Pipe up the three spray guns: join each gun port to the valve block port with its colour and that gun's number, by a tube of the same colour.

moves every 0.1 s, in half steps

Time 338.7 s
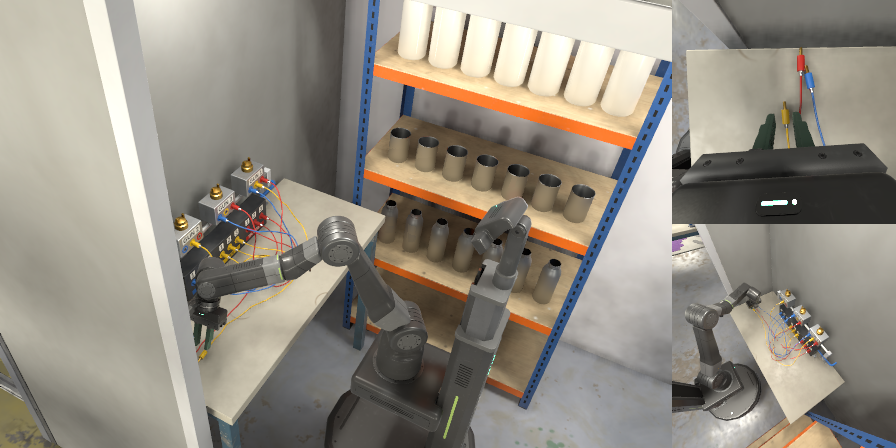C541 R416852515485593466409500541024e510760531

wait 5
R503496503
hold
hold
hold
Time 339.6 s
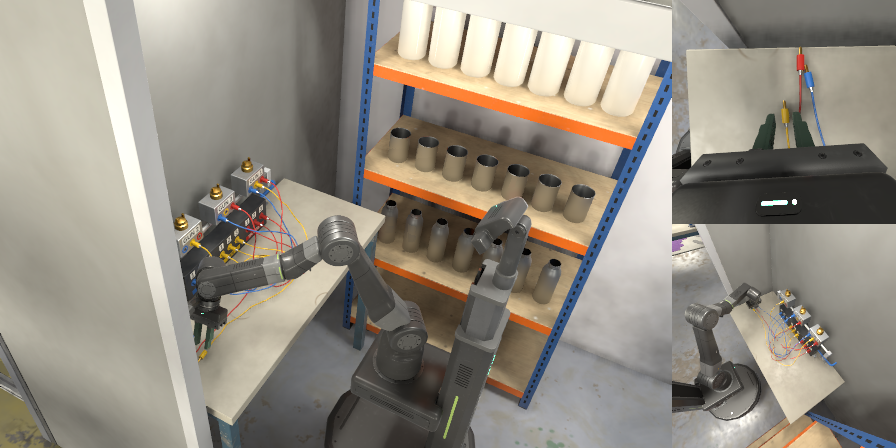C541 R416852515485593466409500541024e511760531

R503508500
R501520501
R501534501499498501500
R501540501
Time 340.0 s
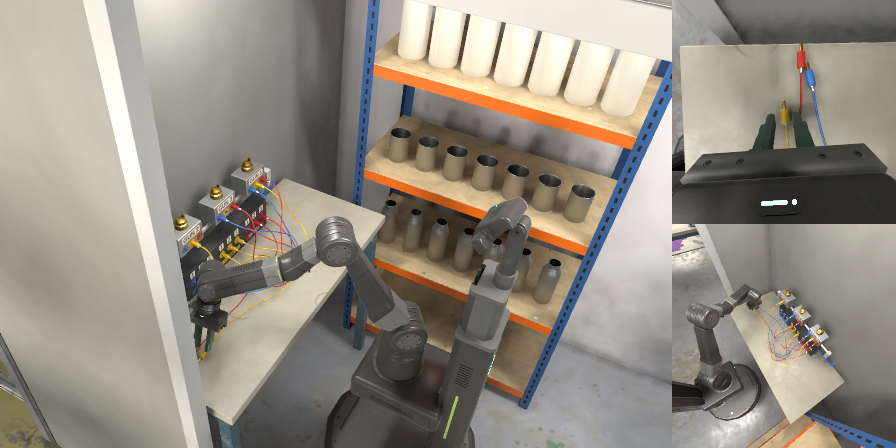C541 R416857515485593466408500540024e509761531

R501536501
R503528500
R503516500
R503508500
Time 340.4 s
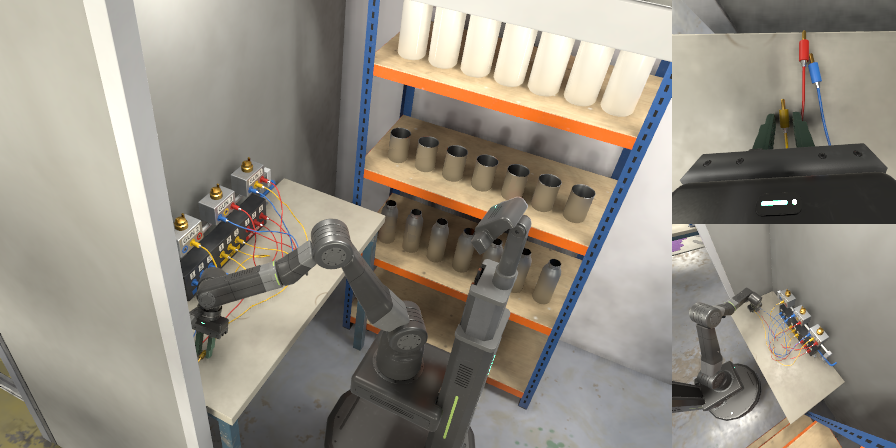C541 R416863515485593465408500540024e506763531

hold
hold
R503500500500500500476
hold
hold
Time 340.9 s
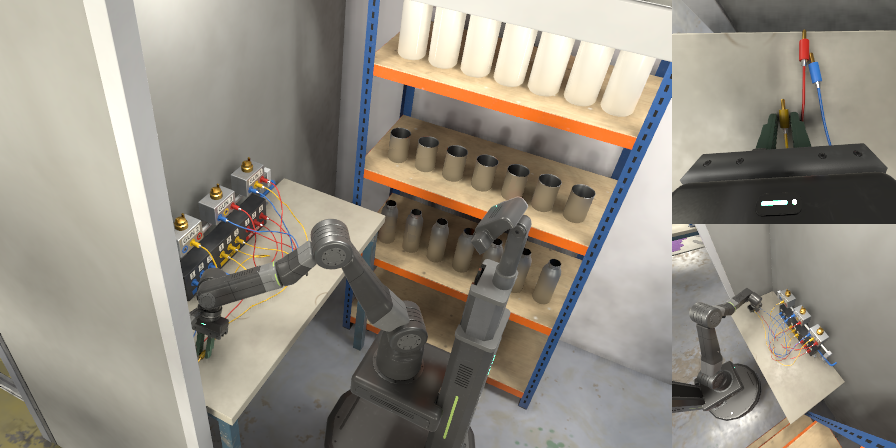C541 R416863515485593465408500540013e506763531

hold
R501500501
hold
R501498501
R501488501
R503474503
R506458506
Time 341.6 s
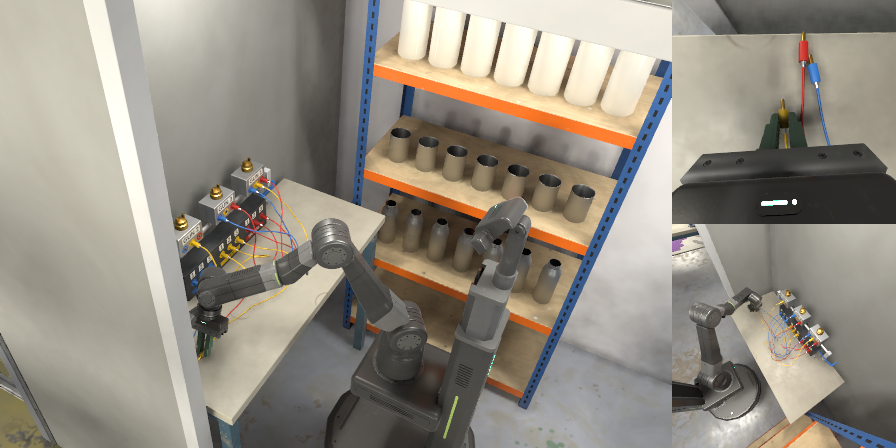C541 R416862515485593465408500540012e507762531

R506450508
R506456511
R507466510
R506478506
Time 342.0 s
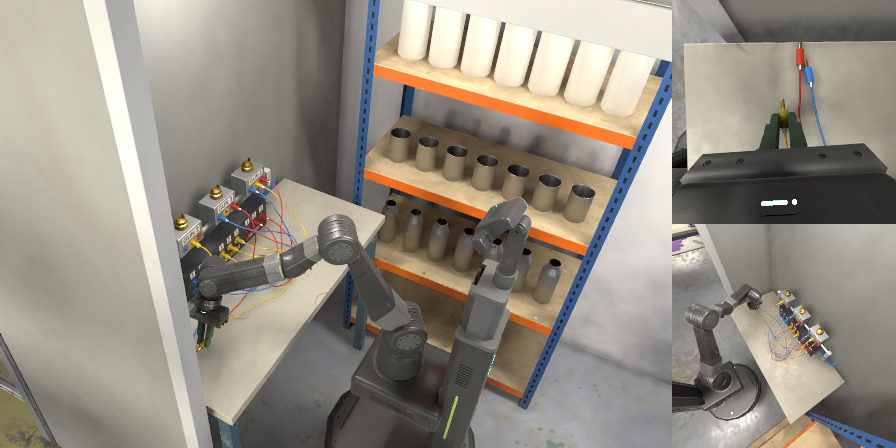C541 R417852517485593465408500540012e511760532

R503492503
hold
hold
R503484503
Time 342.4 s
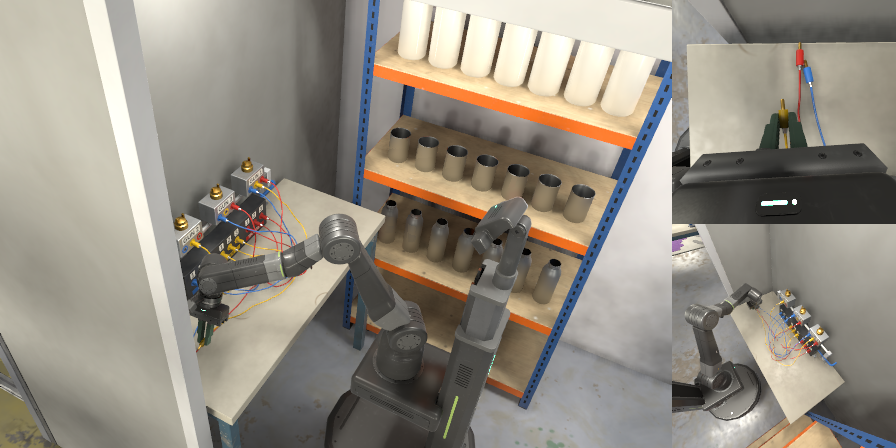C541 R417852517485593465408500540012e511760532

R503466503500502500500
R504442507500512500500
R507422513500522500500
R509414523500530500500
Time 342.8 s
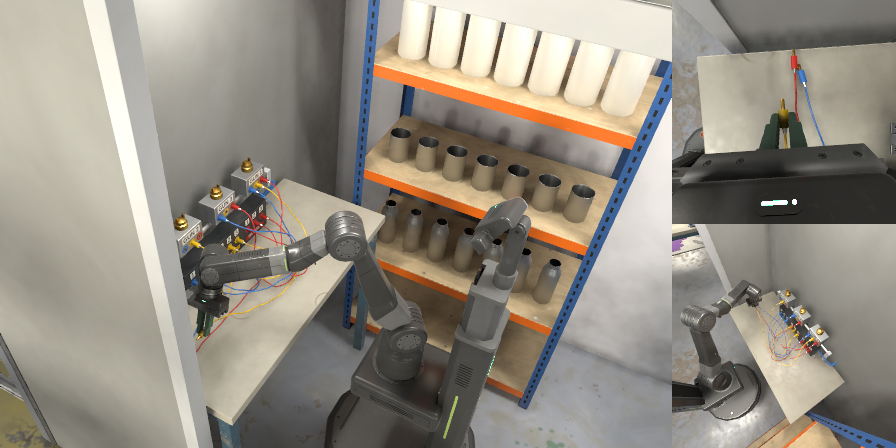C541 R418840519482593467412500548012e517757533

R511418531500536500500
R516426541500538500500
R519430549501538501500
R521438555500538500500
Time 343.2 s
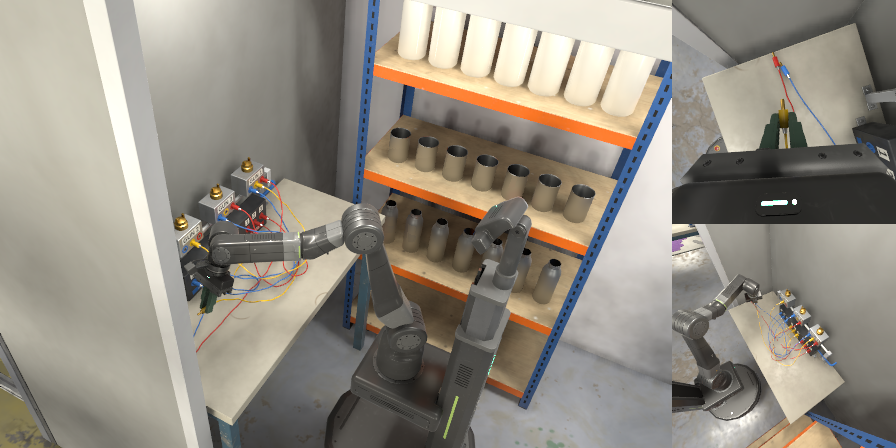C541 R420824527474593473429500570012e527752535

R523444562500536500500
R526450568500536500500
R527456572500538500500
R529464576500538500500
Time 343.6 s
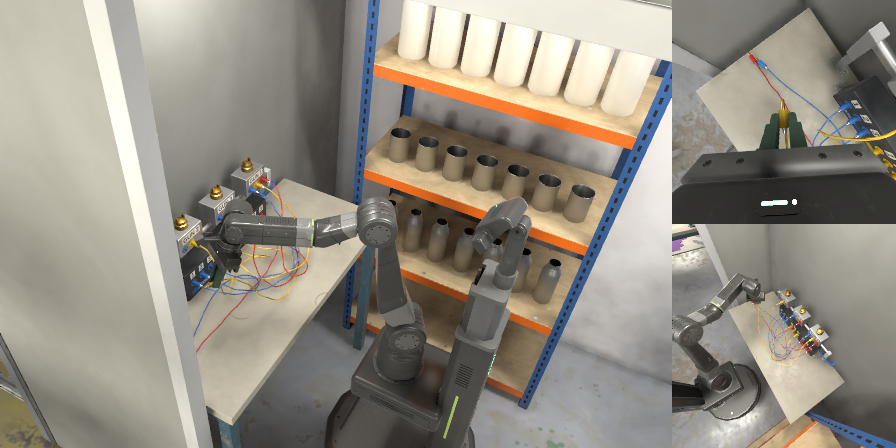C541 R424814540468593480448500585012e536749538

R527468578501538499500
R529472579501538499500
R529476579501536501500
R529480582501536501500
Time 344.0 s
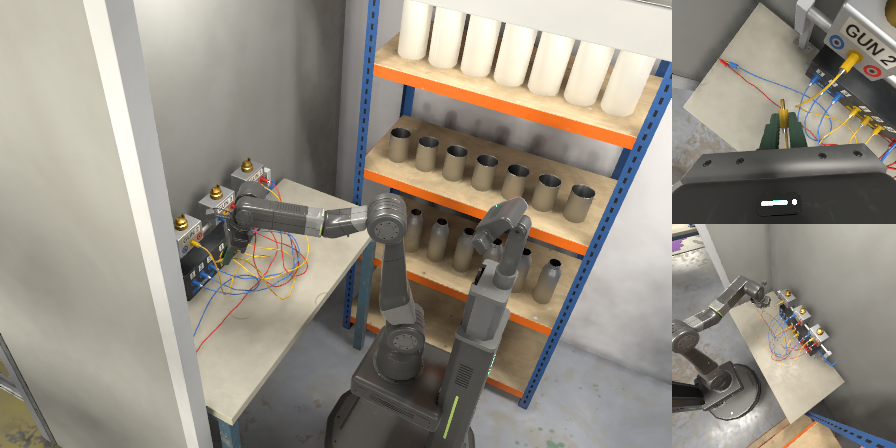C541 R431807559463593491478500597012e542748540

R527482583500538500500
R526488585500538500500
R524490583500538500500
R523492585501538499500
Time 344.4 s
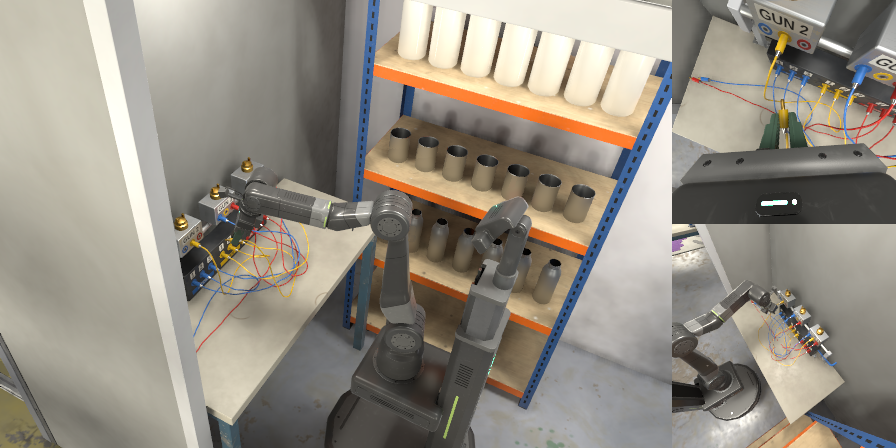C541 R436804578462593502506501600012e544747542

R522496586501538499500
R517502588500538500500
R510506586501536501500
R497514585503534500500
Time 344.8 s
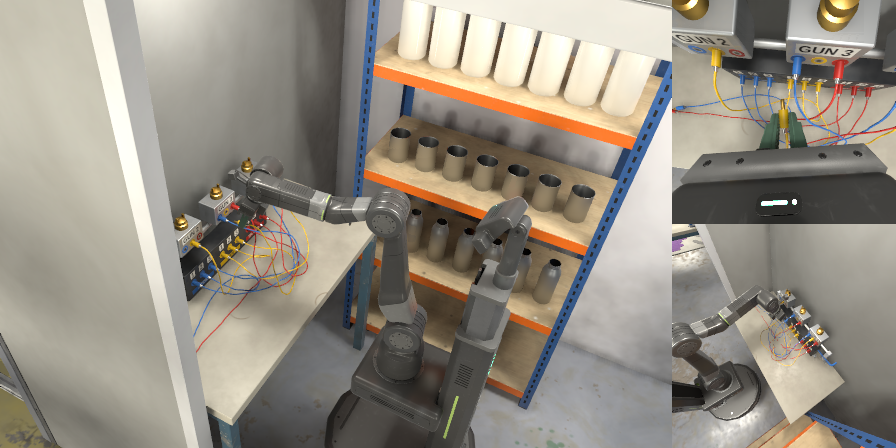C541 R439805597465593512534500594012e542748546

R488520578500530500500
R478526559500518500500
R472524537501508501500
R477518520
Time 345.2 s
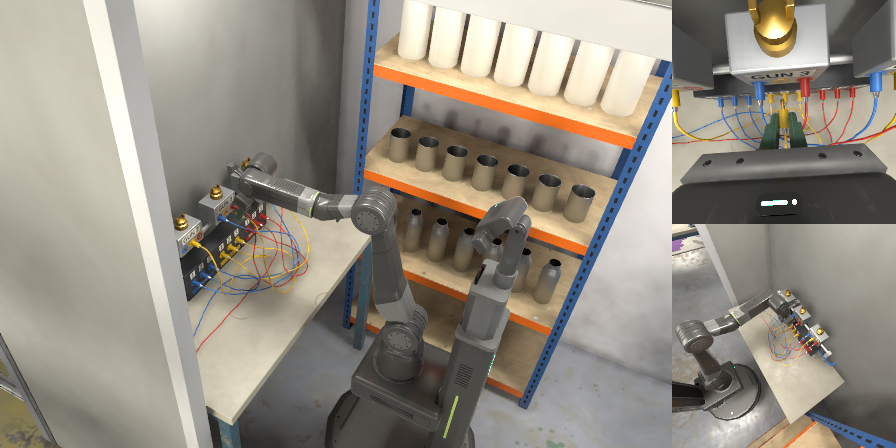C541 R434810610467593518548500588012e533751551

R486510509
R494504503500500500500
hold
hold
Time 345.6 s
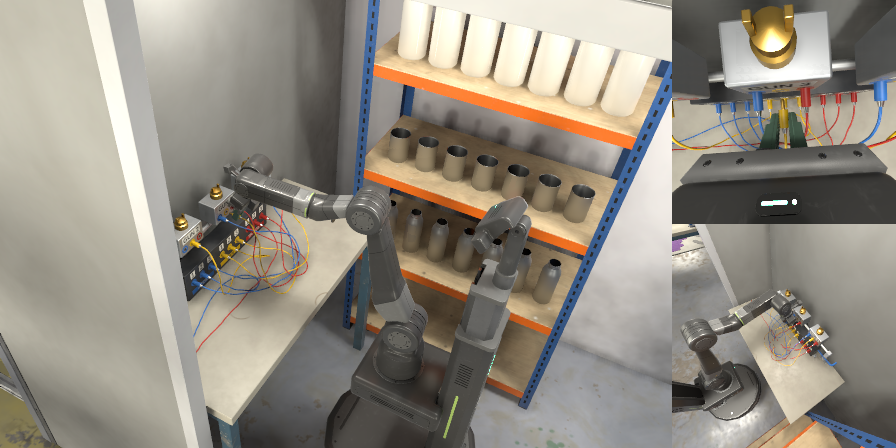C541 R432812611467593518548500588012e530752552

hold
hold
R501498499
R500498497
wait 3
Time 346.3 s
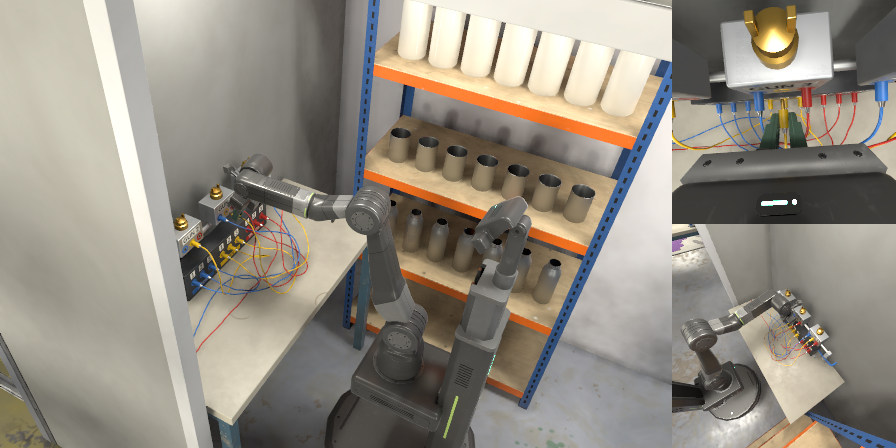C541 R432812611467593518548500588012e530752552

R496498501
R487498507
R483500511
R483500511501500501500
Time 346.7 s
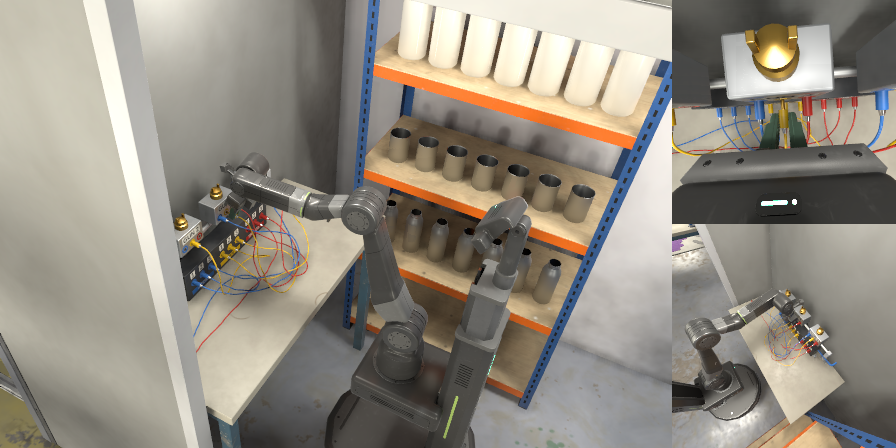C541 R429812613467593518548500588012e527753553

R482498510503500503500
R480500511
R477500511503500506500
R475500514
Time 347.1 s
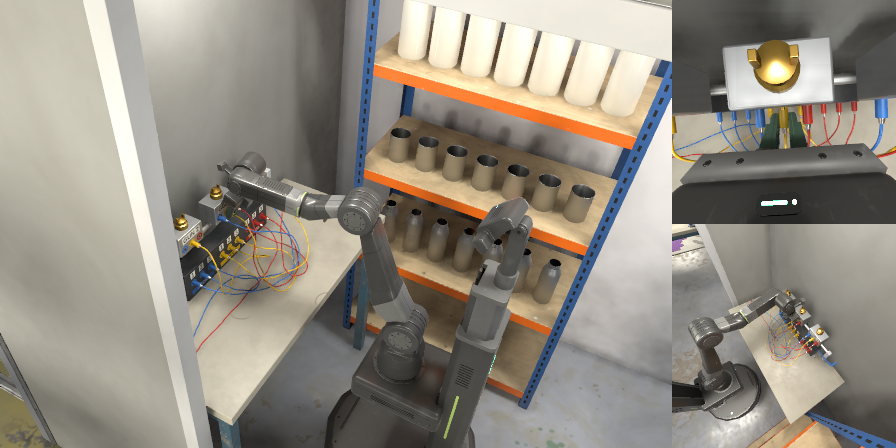C541 R427812614466592519548500588012e525754554

R473502513
R477502511503500506500
hold
R477502511
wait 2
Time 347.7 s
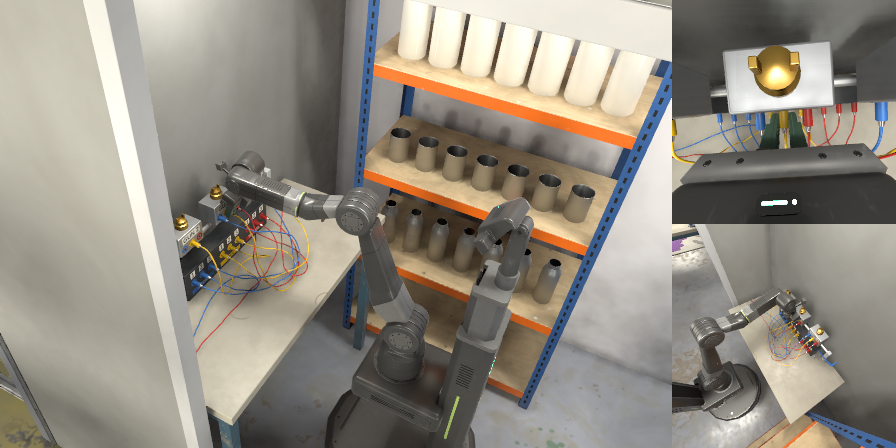C541 R426811614467593518548500588012e523755555

R490500504503500506500
R501498499500500503500
R507498496500500500500
R507498496
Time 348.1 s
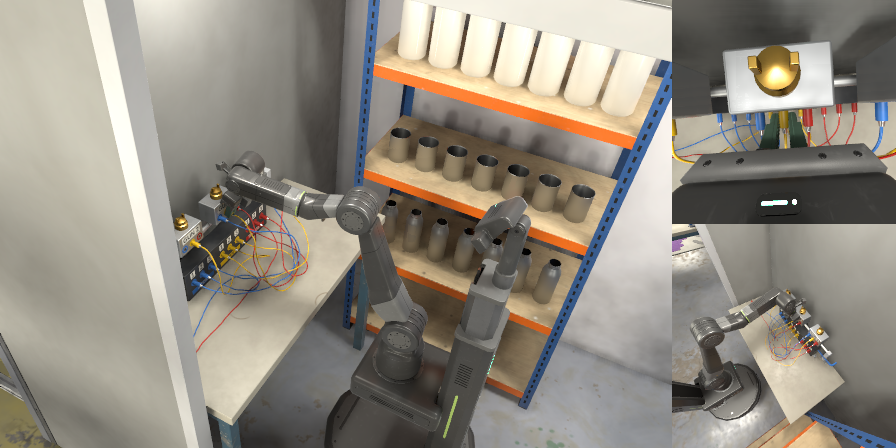C541 R426811614467593518548500588012e524754555

R507498496
hold
hold
R504498496500500500512
hold
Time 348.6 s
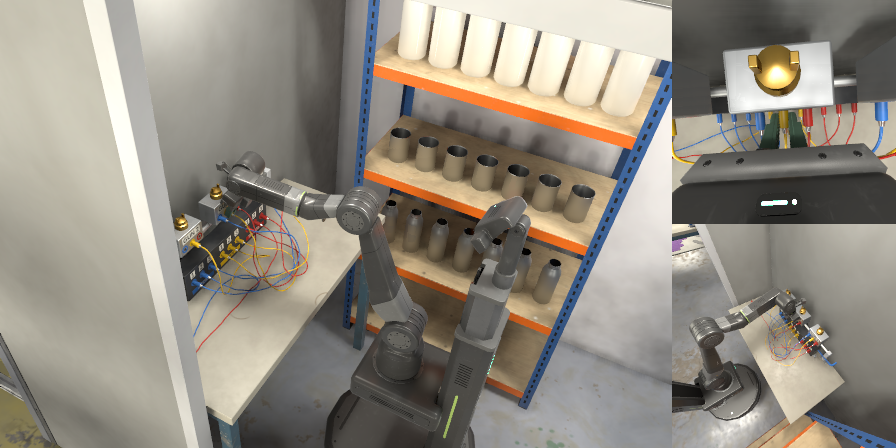C541 R426812614467592519548500588012e525754554

hold
hold
hold
hold
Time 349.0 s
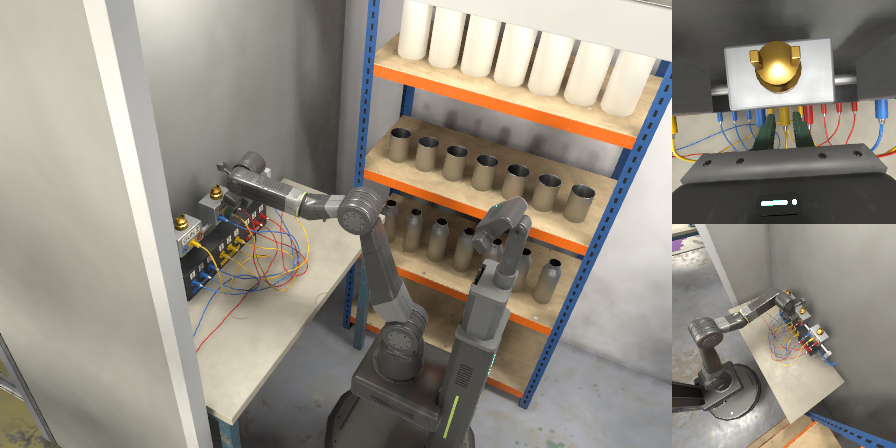C541 R427811614467593518548500588024e525754554

hold
hold
R508488497
R516476490
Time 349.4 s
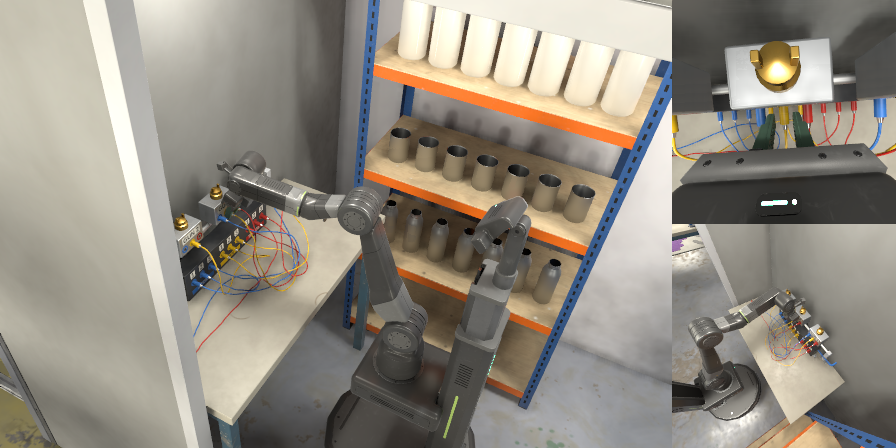C541 R428810613467593518548500588024e525754554

R525458477500496500500
R528446463500492500500
R518446439500482500500
R503458421500470500500
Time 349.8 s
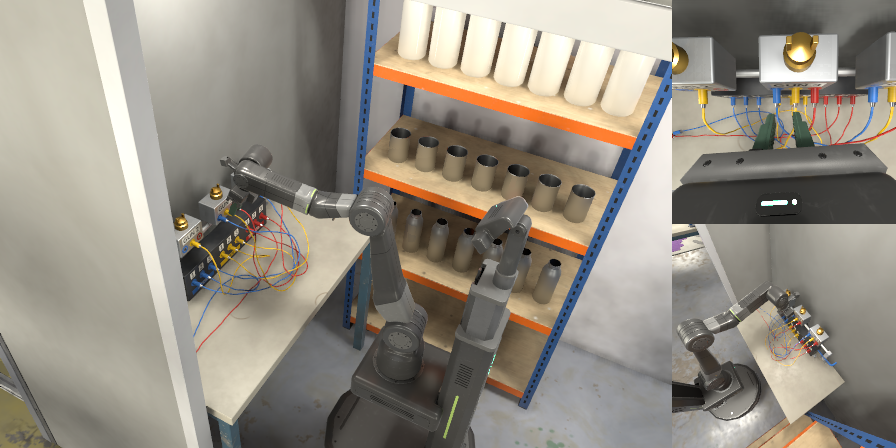C541 R432800603465593515539499592024e532751550

R488476415500464500500
R484488417499464499500
R478498417499464499500
R476504417499464501500
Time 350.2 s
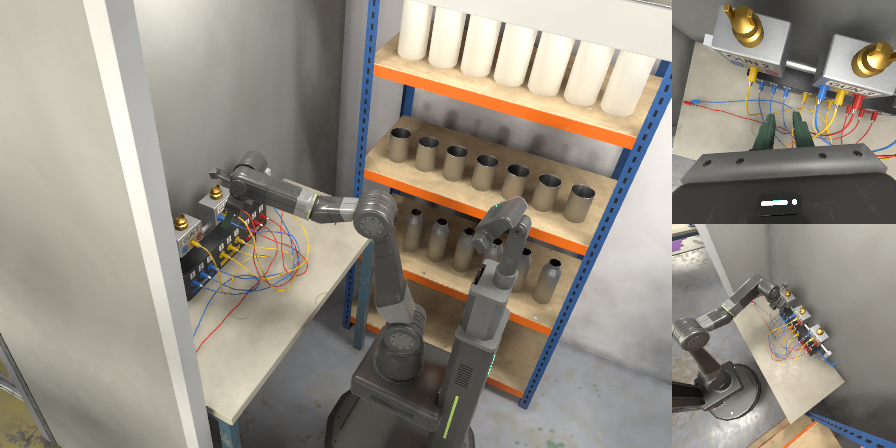C541 R427798585463593505512499599024e534750546

R476512419499464501500
R476516419500464500500
R474522421500464500500
R474526424500464500500
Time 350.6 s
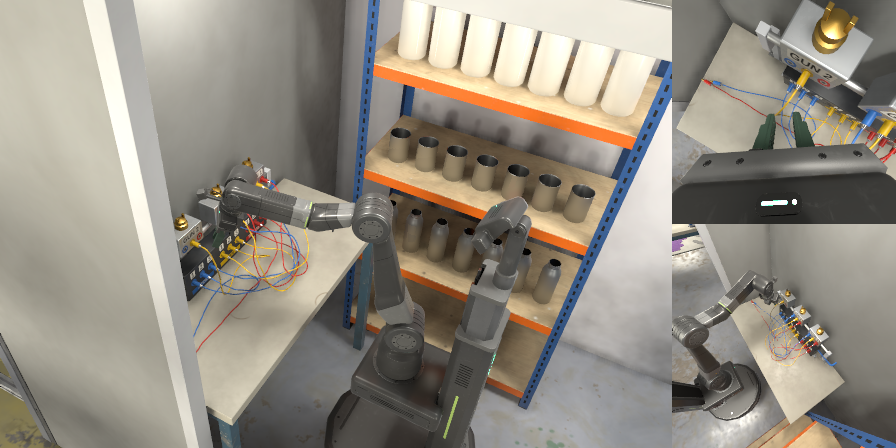C541 R422802568463593495485499599024e532750543

R474528427500464500500
R474530427499464501500
R476534428499464501500
R477536429500464500500
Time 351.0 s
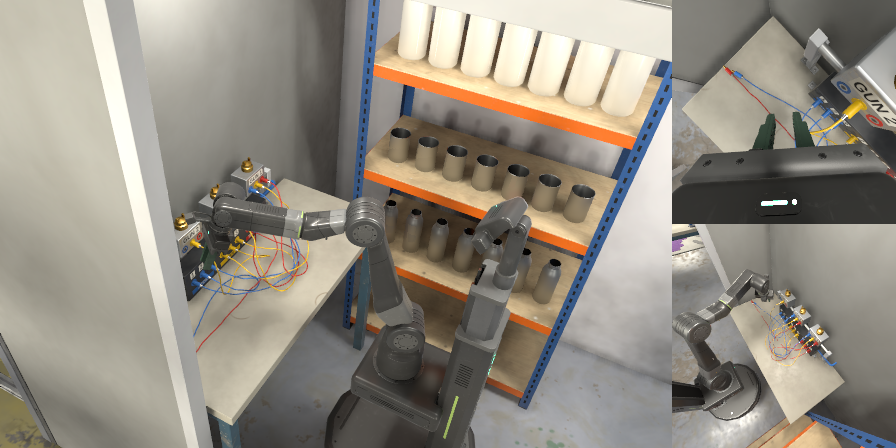C541 R417808554465593486462499592024e528752540

R476538431500464500500
R474540432500464500500
R476544434499464499500
R477546435499464501500
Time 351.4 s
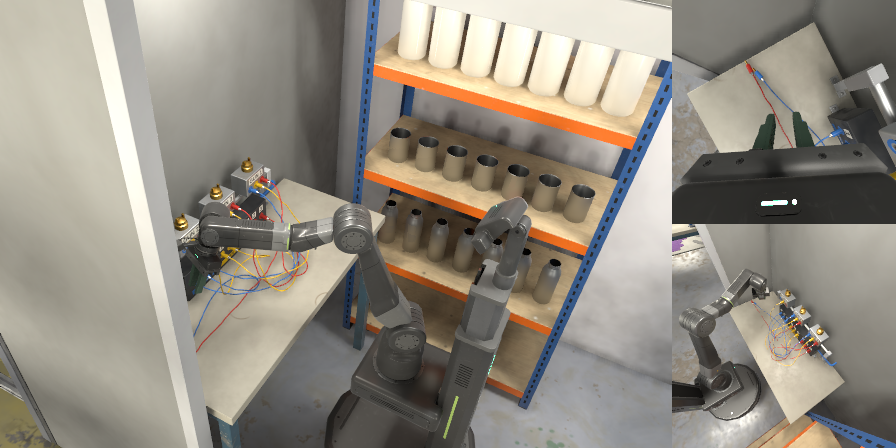C541 R410819537472593476435500576024e520755537

R480546438499464501500
R481548439500464500500
R480552441500466500500
R480552441499466501500
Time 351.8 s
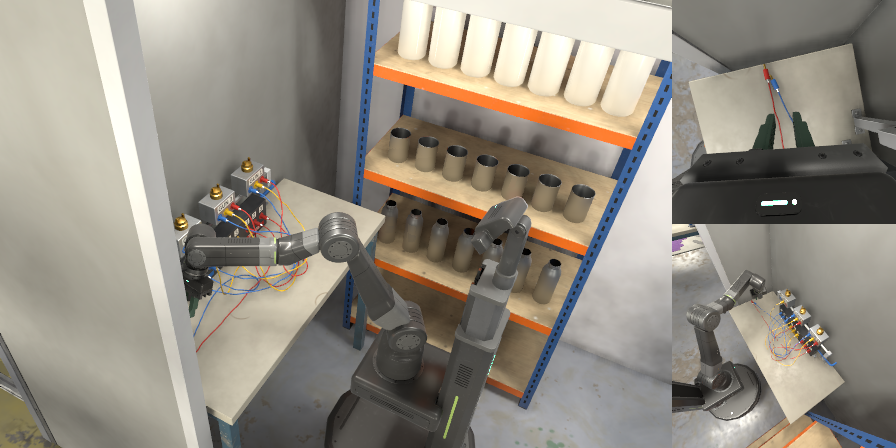C541 R405830523479593470418500557024e511760534

R483554443499464501500
R484556448500464500500
R484558451500468500500
R486558455500472500500
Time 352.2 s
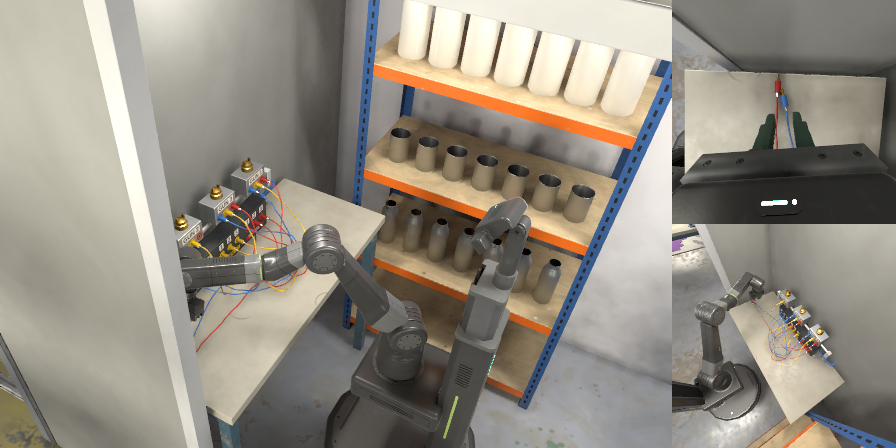C541 R401843512488593465406500534024e501767530

R490550462500480500500
R493540473499490501500
R497526483
R500516492
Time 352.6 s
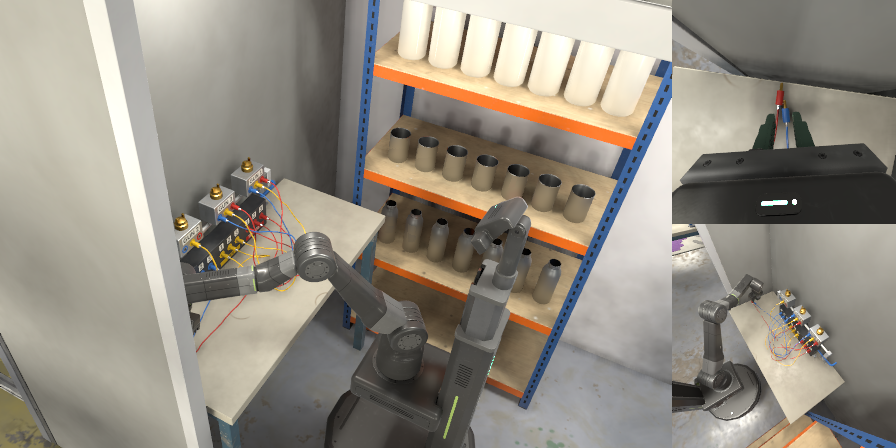C541 R400851506490593464404500527024e496771527

R500506497500500500500
hold
hold
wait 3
R503498503
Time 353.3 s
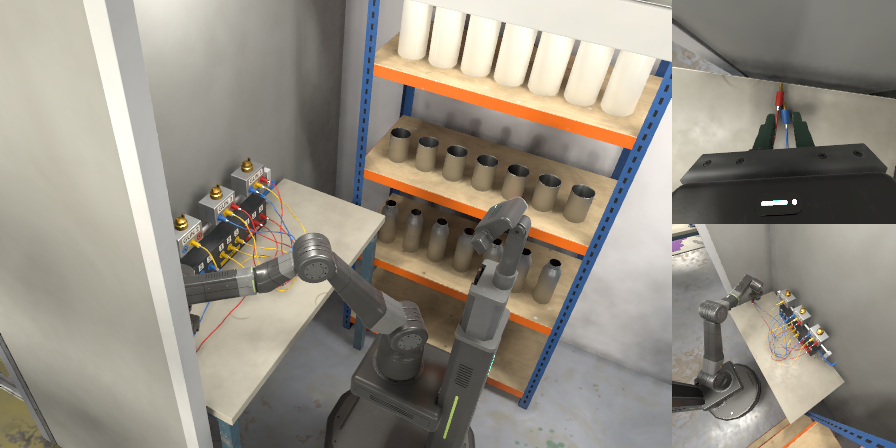C541 R399852506490593464404500527024e495772526

hold
hold
hold
R503506503500494500493
R503516503500486500500
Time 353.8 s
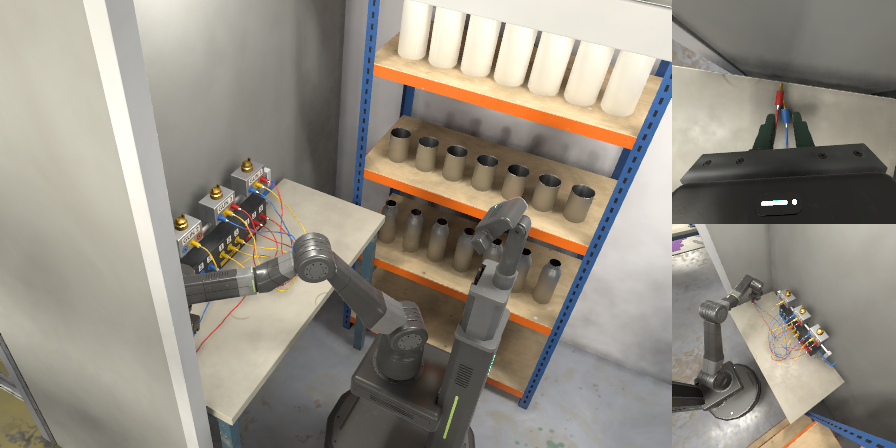C541 R399853506490593464403500525024e495772527

R501528504500478500500
R501532504500476500500
R503534503500484500500
R501530501
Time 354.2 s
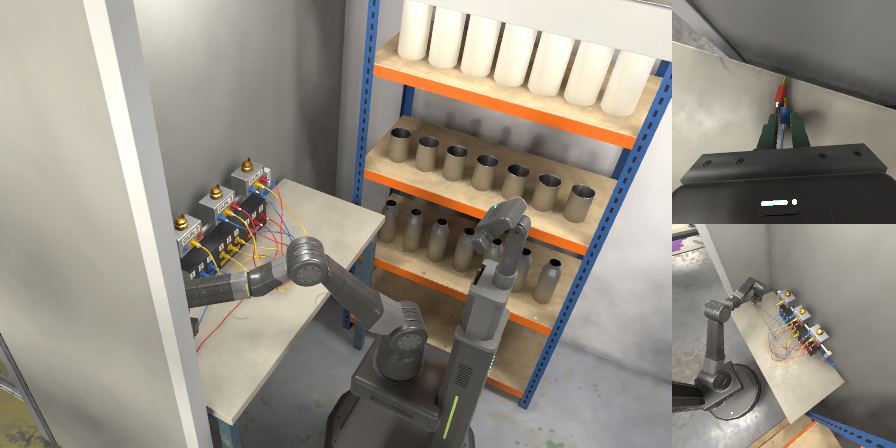C541 R399860507496593463401500511017e491776527

R503518500
R503508500
R503502500
hold
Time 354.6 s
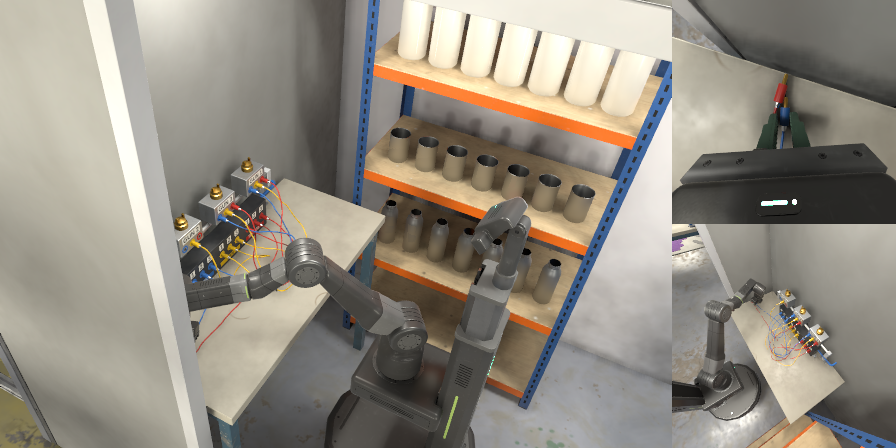C541 R399863507496593463401500510017e490777527

R501498501500500500483
hold
hold
hold
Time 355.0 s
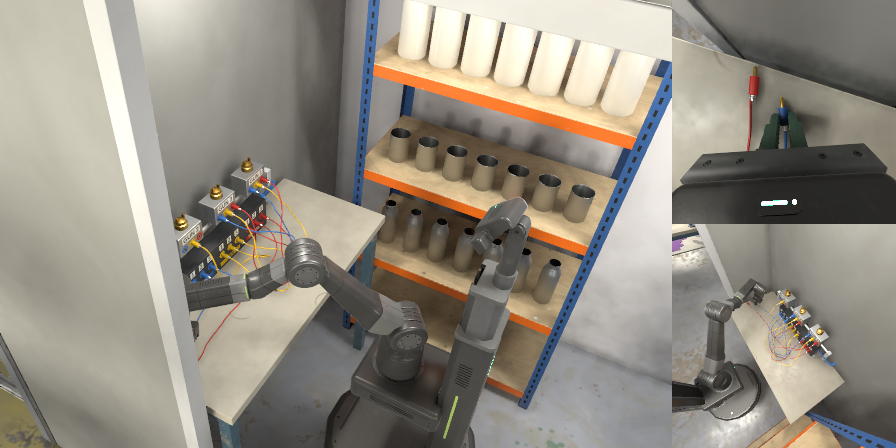C541 R399863507496593463401500510012e490777527

R503496500
R503486500
R503474503
R503460506
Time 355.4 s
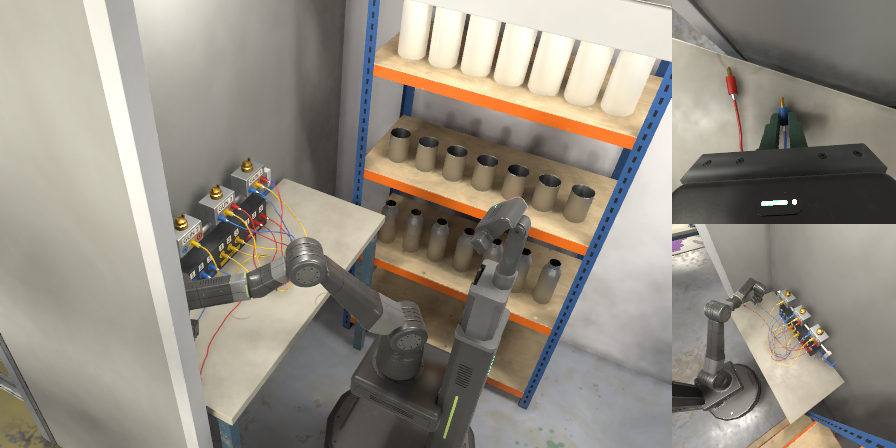C541 R399860507496593463401500510012e490776527

R503452508
R504454510
R504464510
R504480507
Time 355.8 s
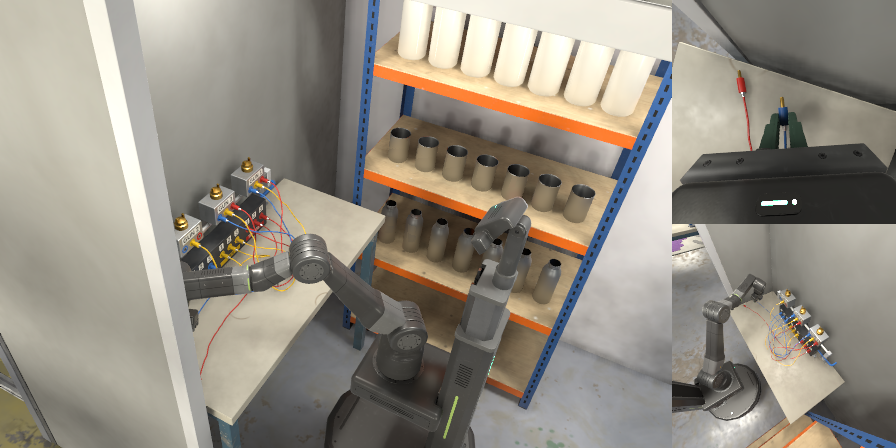C541 R400851509496593463401500510012e493774528

hold
hold
R506488506500502500500
R509476511500506500500
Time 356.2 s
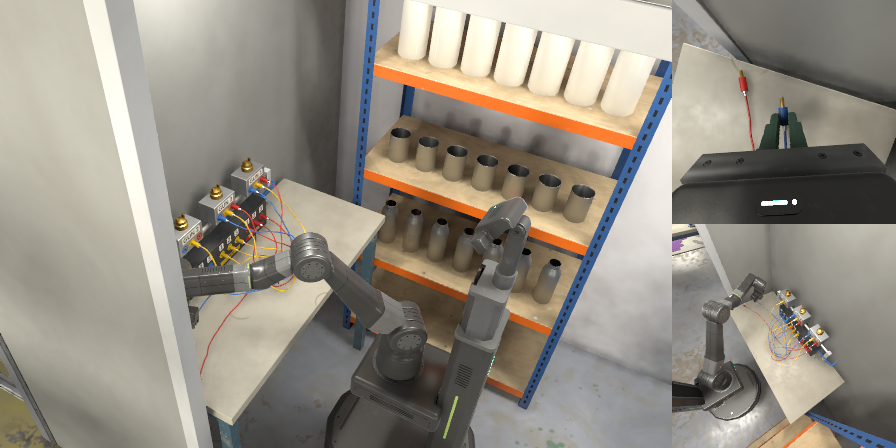C541 R400849510496593463401500512012e493773528

R511464520500516500500
R513460527500528500500
R511460528500534500500
R513464527501536501500
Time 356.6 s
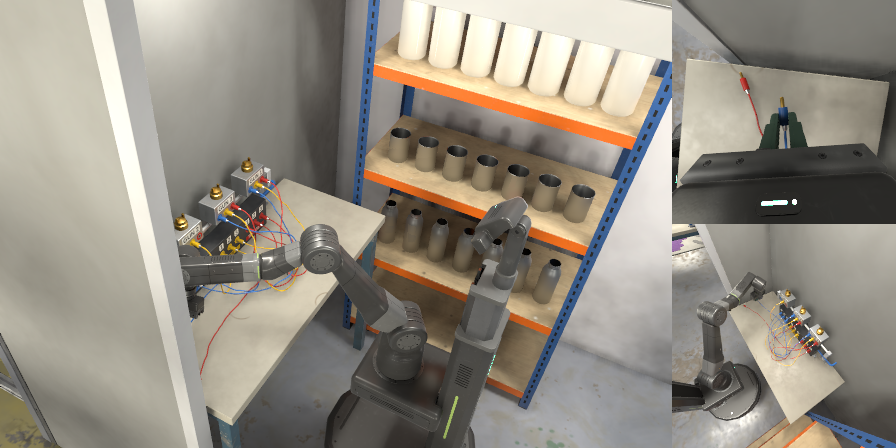C541 R402842515488593465405500532012e499768531

R513466527501536501500
R511466528500536500500
R513468530500536500500
R513468530500536500500
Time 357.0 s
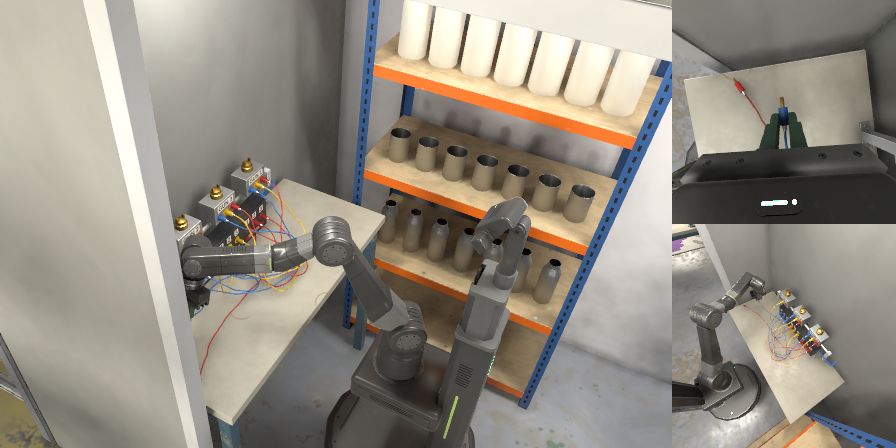C541 R405835521479593469418500557012e507762532

R513468530500536500500
R513470530500536500500
R513470530500536500500
R514470531500536500500
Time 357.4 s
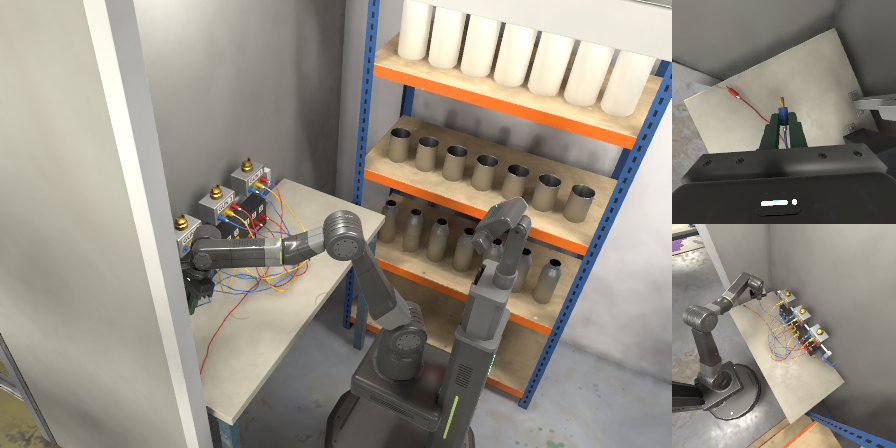C541 R407829528472593476436500577012e514758534

R514470534501536501500
R516470532501536501500
R516470532500536500500
R514470534500534500500
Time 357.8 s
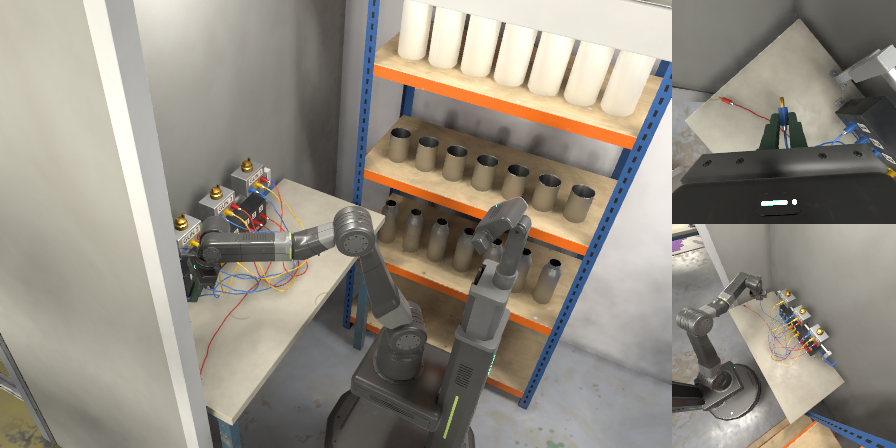C541 R409822535466593485459500591012e520755535

R513472535500534500500
R513472535500536500500
R513472535500536500500
R513472535501536501500
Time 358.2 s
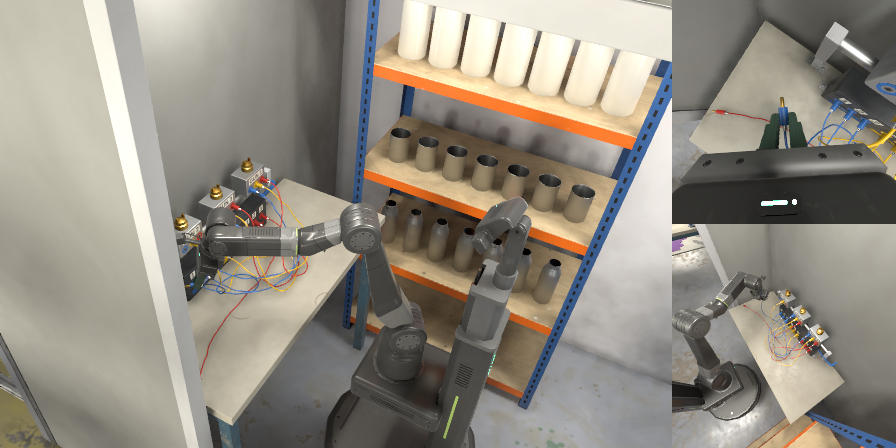C541 R412817543463593495485500599012e525753535

R513472535501536501500
R513474535500536500500
R511476537500536500500
R510476538500536500500
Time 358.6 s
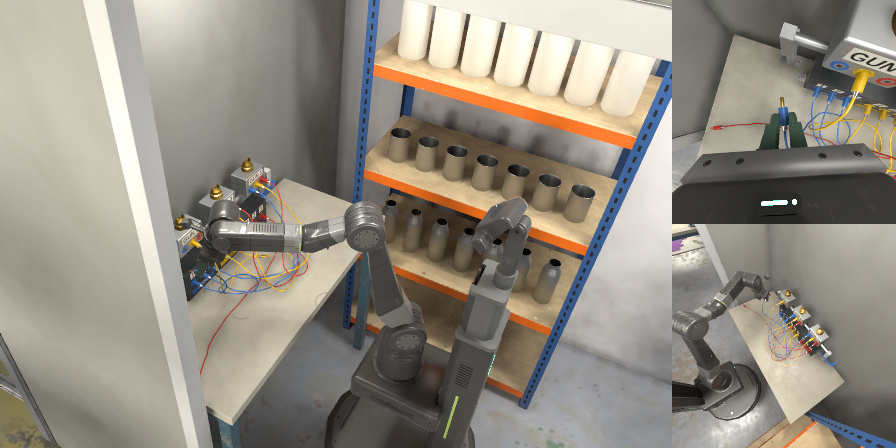C541 R414811551463593505513500599012e527752536

R509476540500536500500
R507478541500536500500
R502484544500536500500
R493492547500534500500
